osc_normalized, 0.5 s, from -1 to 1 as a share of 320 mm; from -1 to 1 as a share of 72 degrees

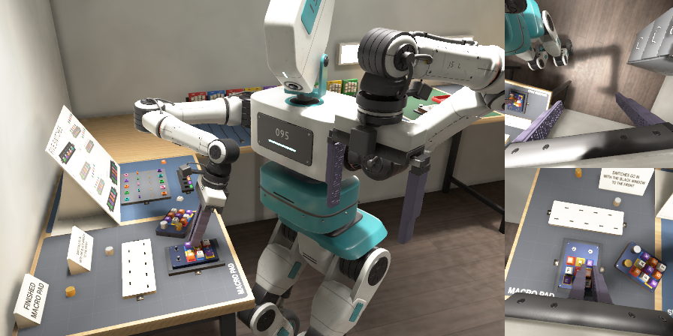R 382 -85 841, 32 -14 -94, -40 -91 0, 14. L 343 398 1126, 0 0 -100, 0 100 0, 128. Base. Camera 857 723 1492, -58 -69 -43, -76 65 -1

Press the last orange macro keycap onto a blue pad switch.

[-0.002, -0.003, 0.016, 0.000, 0.000, 0.000, 0.55, 0.000, 0.000, 0.000, 0.000, 0.000, 0.000, -1.00, 0.000, 0.000, 0.000]
